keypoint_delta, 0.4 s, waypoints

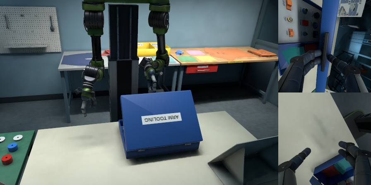R -282 661 1072, 0 100 0, 28 0 96, 72, tips 0 -45 145, 12 44 146, -12 44 147. L 109 559 1160, 18 69 -70, 17 -72 -67, 13, tips 0 15 145, 12 -15 146, -12 -14 146. Base. Camera 864, 1 44 90, 100 -3 0

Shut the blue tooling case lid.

R500500500499500496501500504t500500500i500500500m500500500 L487574560502466479506466466t500500500i500501499m500500500 B500500500
